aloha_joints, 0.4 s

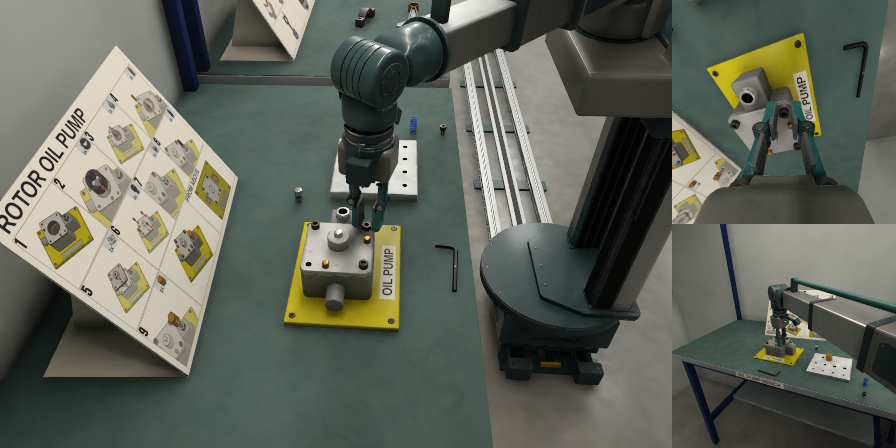R joints -51 94 154 154 0 -94 -24, 535 595 947, 0 0 -100, -97 26 0, 17. Torso joints 627. Base. Camera 502 1197 1477, 10 -74 -67, -99 -10 -3
[-0.888, 1.646, 0.154, 0.154, -0.002, -1.643, -0.421, 0.18, 0.627, 0.000, 0.000, 0.000]

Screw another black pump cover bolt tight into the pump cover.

[-0.885, 1.646, 0.157, 0.157, -0.006, -1.642, -1.487, 0.18, 0.627, 0.000, 0.000, 0.000]
